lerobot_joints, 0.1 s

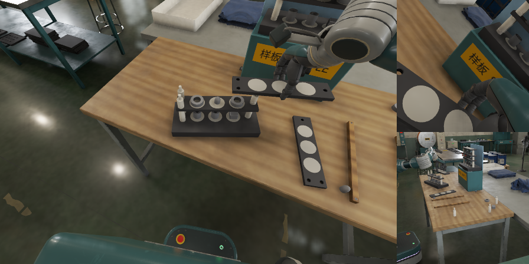R joints 110 59 -95 122 73 -76 62, 508 -152 194, 0 0 -100, 100 7 0, 54, tips 16 12 124, 24 81 125, 6 81 125, -10 42 56, -22 42 51. Torso joints 616. Base. Camera 123 8 504, 54 10 -84, 17 -99 0
{"j1.pos": 110.1, "j2.pos": 58.9, "j3.pos": -95.5, "j4.pos": 122.0, "j5.pos": 72.9, "j6.pos": -76.0, "j7.pos": 62.0, "grip.pos": 56, "thumb_x.pos": 15.8, "thumb_y.pos": 12.3, "thumb_z.pos": 124.5, "index_x.pos": 23.7, "index_y.pos": 81.1, "index_z.pos": 125.4, "middle_x.pos": 6.3, "middle_y.pos": 81.3, "middle_z.pos": 125.2, "ring_x.pos": -10.0, "ring_y.pos": 42.5, "ring_z.pos": 55.9, "little_x.pos": -22.1, "little_y.pos": 42.1, "little_z.pos": 50.5, "t1.pos": 615.9, "forward.pos": 0.0, "left.pos": 0.0, "turn_left.pos": 0.0}

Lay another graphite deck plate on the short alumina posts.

{"j1.pos": 111.6, "j2.pos": 49.4, "j3.pos": -95.4, "j4.pos": 120.1, "j5.pos": 73.7, "j6.pos": -77.5, "j7.pos": 67.4, "grip.pos": 41, "thumb_x.pos": 17.8, "thumb_y.pos": 44.3, "thumb_z.pos": 117.4, "index_x.pos": 22.4, "index_y.pos": 62.8, "index_z.pos": 122.4, "middle_x.pos": 6.1, "middle_y.pos": 66.1, "middle_z.pos": 121.9, "ring_x.pos": -10.0, "ring_y.pos": 43.3, "ring_z.pos": 56.0, "little_x.pos": -21.4, "little_y.pos": 41.3, "little_z.pos": 50.9, "t1.pos": 615.5, "forward.pos": -0.1, "left.pos": 0.2, "turn_left.pos": 0.0}
